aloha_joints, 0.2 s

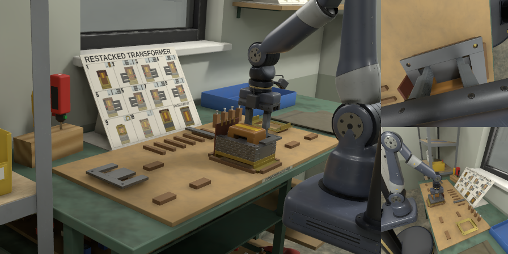R joints 6 16 114 0 51 -96, 369 -29 969, -1 1 -100, -100 0 1, 44. Torso joints 517. Base. Camera -356 1169 1375, 60 -75 -28, -77 -64 6
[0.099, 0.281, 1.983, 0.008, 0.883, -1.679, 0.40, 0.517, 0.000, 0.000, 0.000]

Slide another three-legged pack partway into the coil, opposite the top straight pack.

[0.091, 0.282, 1.984, 0.012, 0.881, -1.672, 0.31, 0.517, 0.000, 0.000, 0.000]
